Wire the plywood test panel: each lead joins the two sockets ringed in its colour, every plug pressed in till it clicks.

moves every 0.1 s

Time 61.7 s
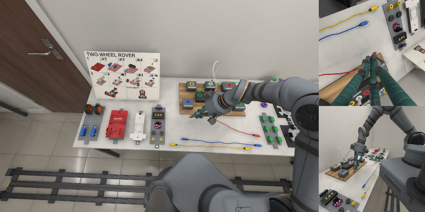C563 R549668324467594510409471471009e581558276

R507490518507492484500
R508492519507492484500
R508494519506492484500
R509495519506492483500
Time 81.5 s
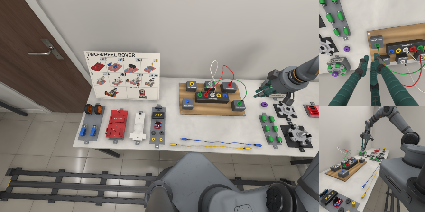C563 R630648343503598521416514447021e608557277

R501502466491495484500
R499504465491494484500
R498505465490494484500
R498507466490495483500
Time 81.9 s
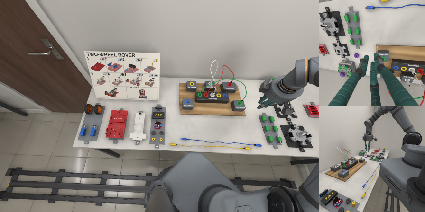C563 R630650328526596510426526438021e600551271

R498508467491495483500
R498510467491495484500
R498512467491495484500e483505498
R498514469491494484500
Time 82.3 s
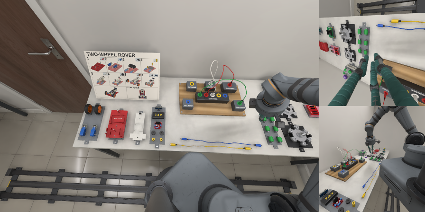C563 R629655313549587502439535429021e592550268

R498516469491495484500
R497518471491495484500
R498520473491495484500
R498523473492495485500
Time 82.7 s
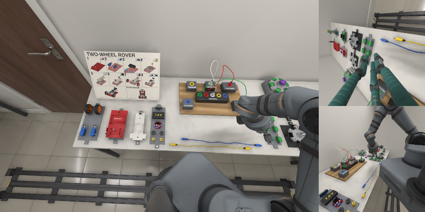C563 R628663301569573496455539420021e583557273

R498526474493495487500
R498525478495497492500
R499520484497499496500
R500511491
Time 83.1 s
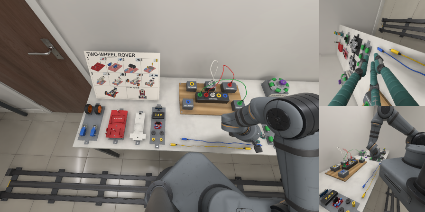C563 R628673292577564495463538415021e575568280

hold
hold
R500502500
R504509497
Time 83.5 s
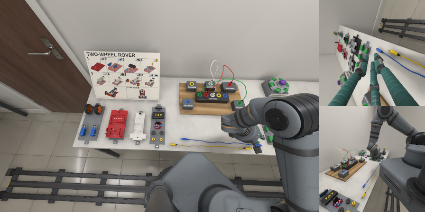C563 R628674292577564495462538416021e575569280

R509516493500501500500
R511523490
R510526491501501501500
R506522495
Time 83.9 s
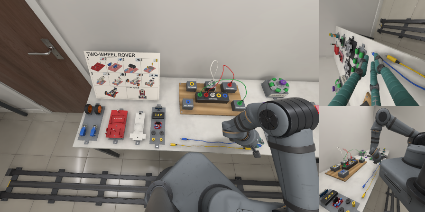C563 R633684288576564494461538416021e577577282

R502516498
R500512500
R499510500
R500506500500500500500
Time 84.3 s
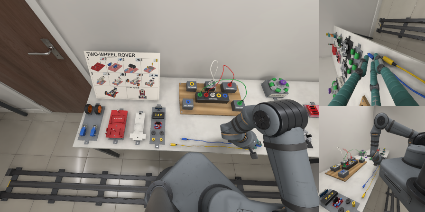C563 R633689288576564494461539417021e578583284

R500503500500500500479
R500504500
hold
R500504499
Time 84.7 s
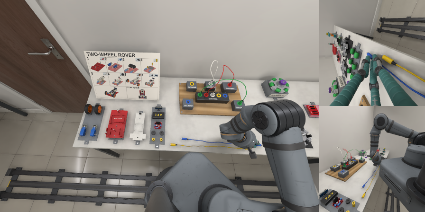C563 R633689289576564494461539417010e577583284

hold
R501502497
hold
hold
hold
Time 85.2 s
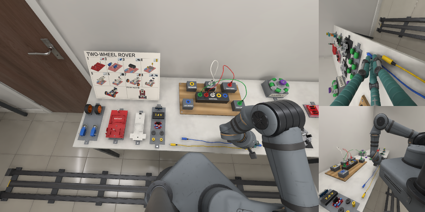C563 R633690289576564495461539417009e577583284

R501490499499501501500
R500478502500502503500
R497473510504503507500
R496474517507505511500e517463481
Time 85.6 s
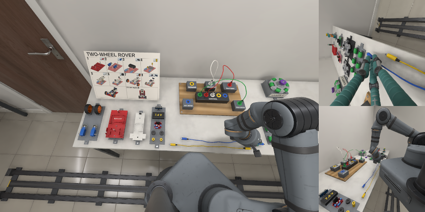C563 R632682290573569494457539418009e580574281

R495478521508507514500e520467480
R495482521508508515500
R495485522508507515500
R494487524508507515500
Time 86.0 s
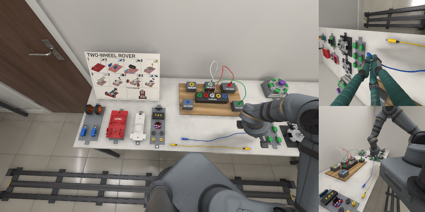C563 R630675300555583496440536429009e589561273

R494488524509507515500
R494488524509507515500
R494489524509507515500
R494490525509508515500
